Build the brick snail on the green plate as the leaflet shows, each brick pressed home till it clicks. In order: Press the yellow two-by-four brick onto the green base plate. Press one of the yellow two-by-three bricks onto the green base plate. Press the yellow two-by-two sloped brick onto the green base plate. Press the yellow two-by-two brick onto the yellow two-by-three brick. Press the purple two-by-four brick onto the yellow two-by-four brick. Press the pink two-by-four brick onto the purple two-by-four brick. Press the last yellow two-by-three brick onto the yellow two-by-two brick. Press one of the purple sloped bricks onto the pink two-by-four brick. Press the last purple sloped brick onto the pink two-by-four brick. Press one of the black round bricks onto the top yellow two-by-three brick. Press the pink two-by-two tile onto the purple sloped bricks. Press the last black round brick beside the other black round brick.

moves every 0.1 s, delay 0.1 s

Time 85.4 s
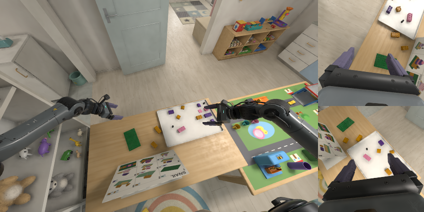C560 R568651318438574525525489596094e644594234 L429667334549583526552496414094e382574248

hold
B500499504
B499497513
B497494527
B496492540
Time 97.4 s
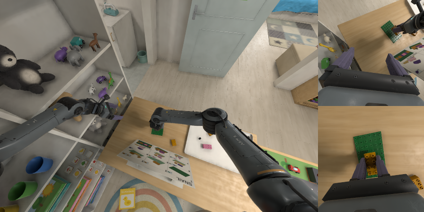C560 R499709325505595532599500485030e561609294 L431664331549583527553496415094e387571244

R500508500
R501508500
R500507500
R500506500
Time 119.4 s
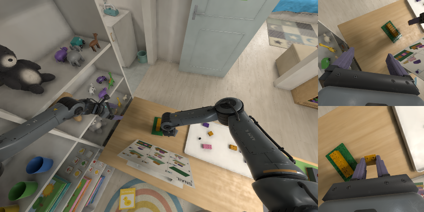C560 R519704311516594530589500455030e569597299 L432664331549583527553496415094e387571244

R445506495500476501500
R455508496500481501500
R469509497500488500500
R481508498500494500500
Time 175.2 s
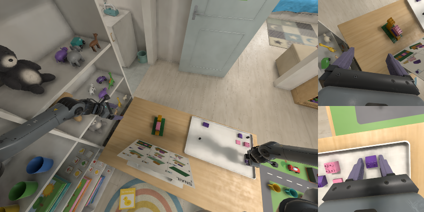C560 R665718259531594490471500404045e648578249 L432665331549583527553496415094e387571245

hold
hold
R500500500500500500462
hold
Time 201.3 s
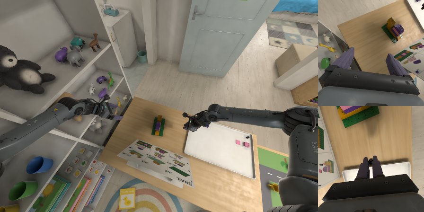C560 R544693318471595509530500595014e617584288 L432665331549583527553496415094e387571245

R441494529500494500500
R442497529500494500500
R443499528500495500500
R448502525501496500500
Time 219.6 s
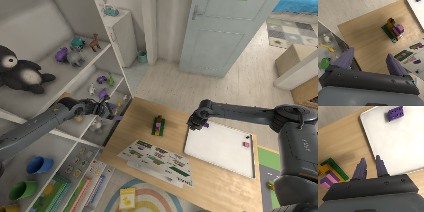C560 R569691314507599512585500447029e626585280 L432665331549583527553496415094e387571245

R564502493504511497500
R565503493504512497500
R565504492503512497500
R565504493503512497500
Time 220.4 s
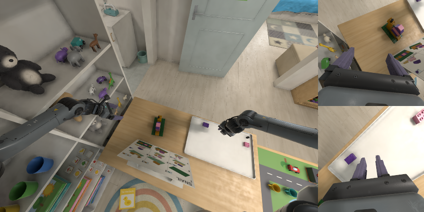C560 R626694308521596516561500421029e647575253 L432665331549583527553496415094e387571245

R564507493502511496500
R564507492502511497500
R564508492502510497500
R562510492502509497500
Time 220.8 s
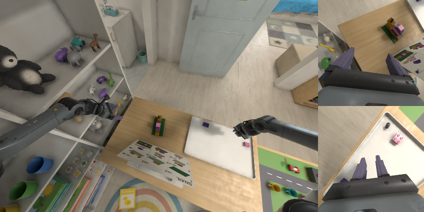C560 R655698305529595515547500412029e649574248 L432665331549583527553496415094e387571245

R555512493502508497500
R546513494501506497500
R531513496500504498500
R518511498501502499500
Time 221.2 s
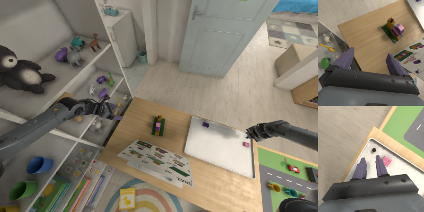C560 R677703302534593513537500407029e648577250 L432665331549583527553496415094e387571245

R508508499
R503504499
hold
hold
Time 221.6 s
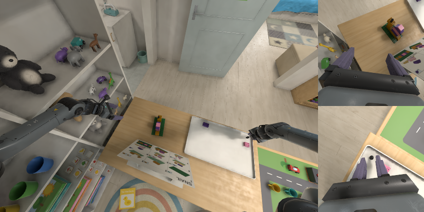C560 R681706302535593514536500407029e647578251 L432665331549583527553496415094e387571245

R500508500
R501516500
R500520500
R500520501500501500500
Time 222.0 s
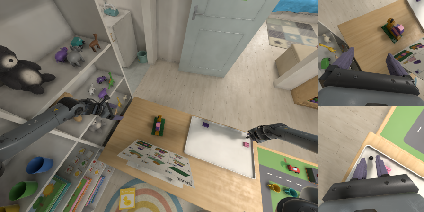C560 R681711302535593514537500407029e645583254 L431665331549583527553496415094e387571245

R500517500
R500512500
R500506500
hold
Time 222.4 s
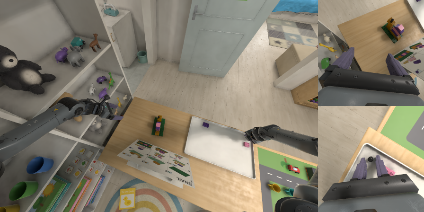C560 R681717302535593513536500407029e643587257 L432665331549583527553496415094e387571245

R500500500
hold
R500500500500500500471
R500500500
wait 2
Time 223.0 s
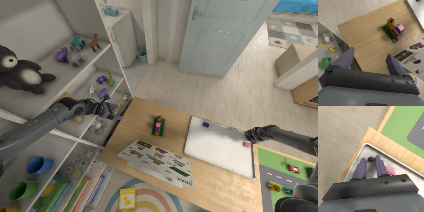C560 R681717302535593513536500407017e643587257 L432665331549583527553496415094e387571245

hold
hold
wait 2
R500488500
R497475501500498500500
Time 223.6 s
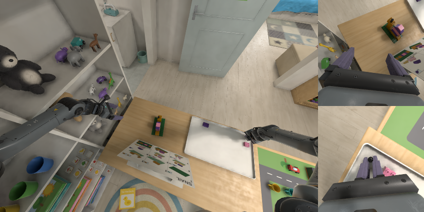C560 R680716302535593514536500407014e643586256 L431665331549583527553496415094e387571245

R486469504500493500500
R469470508500487500500
R453476512499481500500
R443482515500477500500
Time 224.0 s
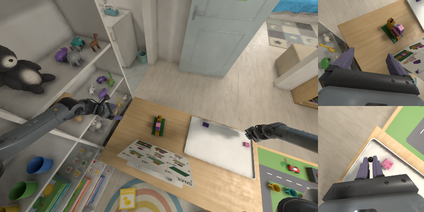C560 R668703305532593519552500415014e648575249 L432665331549583527553496415094e387571245

R438486516500475500500
R437489516500474500500
R437491516500473501500
R437492515500472501500
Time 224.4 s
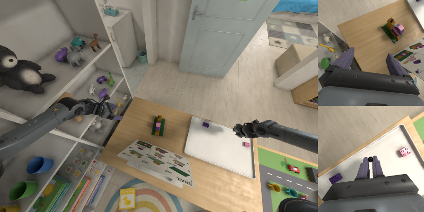C560 R641697312522593530581500442014e649574248 L432665331549583527553496415094e387571245

R437492515500472500500
R436493515500471500500
R435494515500471501500
R436495515500471501500
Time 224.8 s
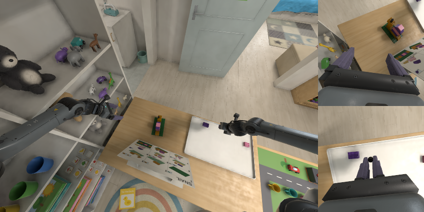C560 R613694318507593537598500482014e647577253 L432665331549583527553496415094e387571245

R436495515500470500500e489511521
R436496514500470500500e486510525
R436496513500470501500e483510527
R435497512499470501500
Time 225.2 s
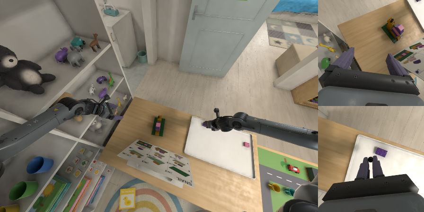C560 R584692324490593536596500527014e641581263 L432665331549583527553496415094e387571245

R436497513500470500500
R436497513500471500500
R436498512500472500500
R437499512500472500500
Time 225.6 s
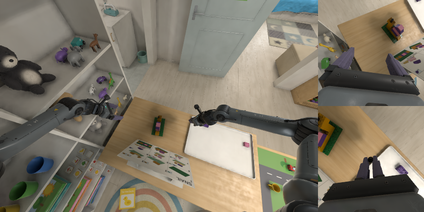C560 R556691329475593528575500566014e629587277 L432665331549583527553496415094e387571245

R437500512500473500500
R437500512500474500500e455505534
R438501511500475500500
R440502512500476500500
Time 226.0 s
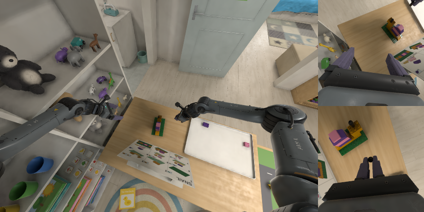C560 R528691334466593516542500591014e609591291 L431665331549583527553496415094e387571245

R445504510500480500500
R454505508500484500500
R468507505500489500500
R481508504500494500500
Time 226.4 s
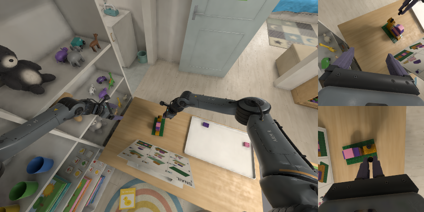C560 R508694338463593507518500598014e589593298 L431665331549583527553497415094e387571245

R491506502
R497503500
R500501500
hold
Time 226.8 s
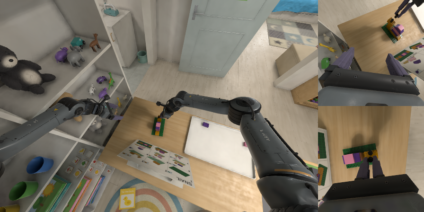C560 R505695338463593506516500599014e586594299 L432665331549583527553496415094e387571245

hold
R500503500
R501507500
R500509499
R499509500
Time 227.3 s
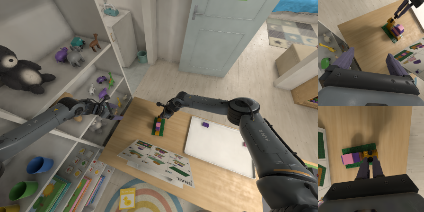C560 R506698338463593506516500599014e585595298 L432665331549583527553496415094e387571245

R499508501
R499506500
R499504500
hold
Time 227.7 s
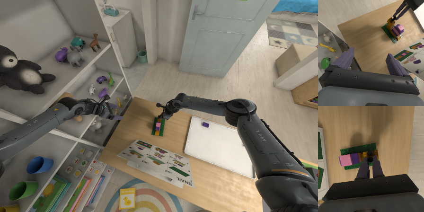C560 R505701338463593506516500599014e584597298 L432665331549583527553496415094e387571245

R500501500
hold
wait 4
R500502500
R500503500
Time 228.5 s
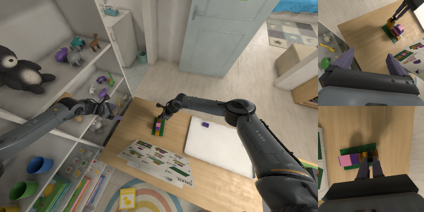C560 R505701338463593506517500599014e583597298 L432665331549583527553496415094e387571245

R499504499
R500503499
R500503499
R500504499
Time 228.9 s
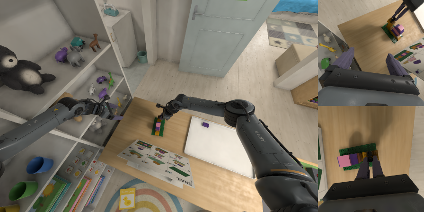C560 R505702338463593506517500599014e583598298 L431665331549583527553496415094e387571245

R500505499
R500506499
R500507499
hold
R500507498
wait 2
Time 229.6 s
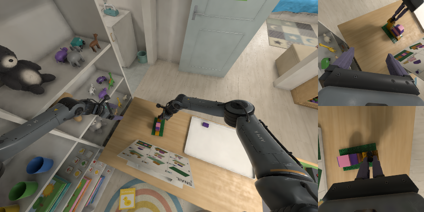C560 R505702338463593506516500599014e583598298 L432665332549583527553496415094e387571245

R500501499500500500500
R500501499500500499511
R500502500
hold
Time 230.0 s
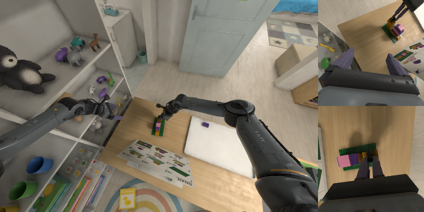C560 R505702338463593506516500599014e583598298 L432665331549583527553496415094e387571245

hold
hold
hold
hold
hold
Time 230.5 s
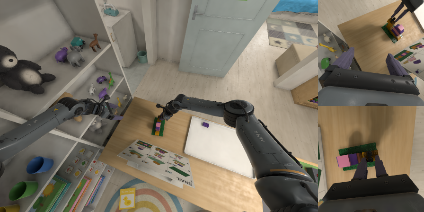C560 R505703338463593506516500599025e583598298 L432665331549583527553496415094e387571245

R500490500
R500478500500500500540
R501468499500500500540
R503463494499500499540
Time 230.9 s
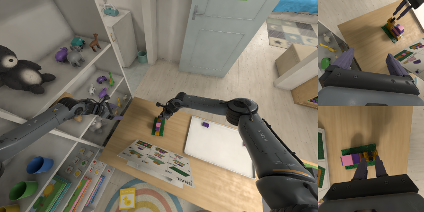C560 R505694338463593506517500599029e586594299 L432665331549583527553496415094e387571245

R506461486499500499540
R509463480500500498540
R512472474500500498536
R511482473
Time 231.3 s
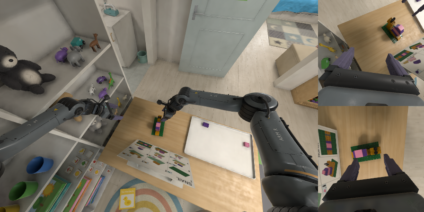C560 R509679330465594507517499599087e596586298 L432665331549583527553496415094e387571245

R509494478499500499500
R505501486
R502504493
R501503497
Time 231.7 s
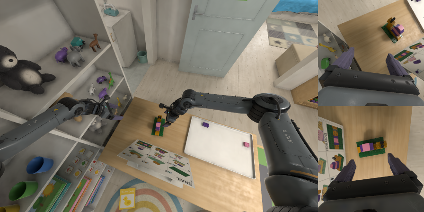C560 R511677323466594506517500599094e600585297 L431665331549583527553496415094e387571245

hold
hold
hold
hold
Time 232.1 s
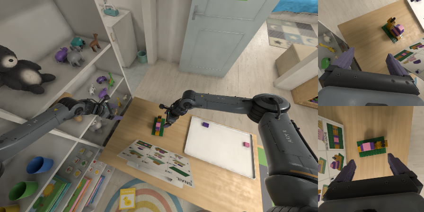C560 R512678323466594506517500599094e601586297 L432665331549583527553496415094e387571245

hold
hold
hold
hold
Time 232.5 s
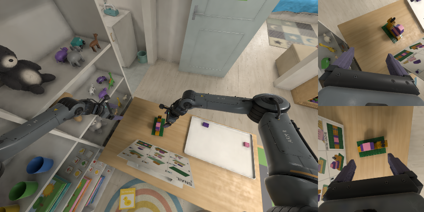C560 R512678323466594506517500599094e601586297 L432665331549583527553496415094e387571245

done
